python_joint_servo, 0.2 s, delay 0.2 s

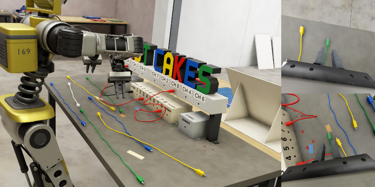R joints 86 -1 -110 72 -87 100 2, 411 -44 71, -16 -47 -87, -95 33 0, 21. L joints 89 52 -114 76 -115 73 -70, 522 462 68, 12 48 -87, 97 -25 0, 24. Torso joints 444. Base. Camera -433 -1202 557, 61 73 -31, 78 -62 8
right.servo_j([1.499, -0.017, -1.915, 1.251, -1.518, 1.747, 0.034])
right.gripper.move(0.021)
left.servo_j([1.550, 0.912, -1.987, 1.332, -2.015, 1.281, -1.228])
left.gripper.move(0.024)
torso.move(0.444)
base.move(0.000, 0.000, 0.000)

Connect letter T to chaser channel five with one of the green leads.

right.servo_j([1.463, 0.059, -1.935, 1.321, -1.523, 1.707, 0.127])
left.servo_j([1.495, 0.896, -1.983, 1.214, -2.000, 1.226, -1.240])
